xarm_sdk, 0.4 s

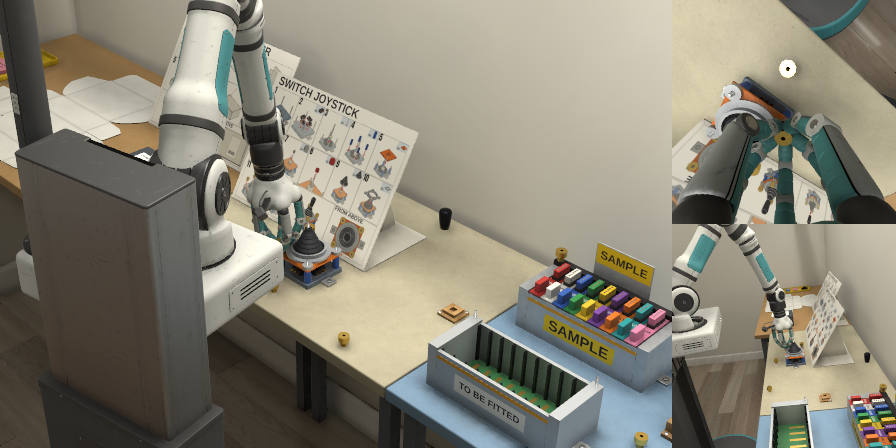R 450 136 875, 6 -9 -99, 47 88 -5, 15, tips 0 -16 146, 14 -7 146, 9 12 146, -7 13 146, -15 -3 147. Base. Camera -980 -1042 2034, 69 50 -52, 59 -81 0
arm.set_servo_cartesian([450.0, 136.5, 875.3, -176.9, 5.3, 152.4])
arm.set_gripper_position(79)
arm.move_thumb(0.0, -15.9, 146.3)
arm.move_index(13.6, -6.7, 145.6)
arm.move_middle(9.2, 11.7, 146.2)
arm.move_ring(-7.3, 13.4, 145.9)
arm.move_little(-15.0, -3.1, 147.1)
base.move(0.0, 0.0, 0.0)

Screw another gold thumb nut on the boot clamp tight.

arm.set_servo_cartesian([449.9, 136.7, 876.2, -182.1, 5.5, 104.2])
arm.set_gripper_position(1)
arm.move_thumb(0.0, 2.3, 135.0)
arm.move_index(-7.3, 4.3, 130.6)
arm.move_middle(-5.9, -8.5, 129.7)
arm.move_ring(3.7, -8.6, 129.9)
arm.move_little(13.2, 2.6, 128.0)
base.move(0.0, 0.1, 0.0)
